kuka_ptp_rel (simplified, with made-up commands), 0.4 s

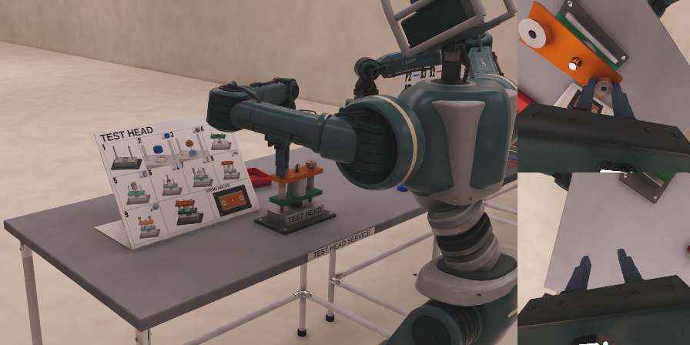R joints 127 49 -124 111 -70 78 103, 422 -230 186, 0 0 -100, 77 64 0, 46. L joints 98 24 -95 95 97 -88 -81, 455 61 156, 0 0 -100, -48 88 0, 28. Torso joints 376. Base. Camera -645 1149 628, 71 -64 -30, -67 -74 0

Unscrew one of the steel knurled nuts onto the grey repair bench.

R: PTP_REL {A1 0.51, A2 -0.25, A3 -0.62, A4 -0.09, A5 0.35, A6 -0.32, A7 26.87}
L: PTP_REL {A1 2.57, A2 -0.36, A3 -3.12, A4 -0.19, A5 2.29, A6 2.18, A7 51.07}
L: GRIP(0.5)
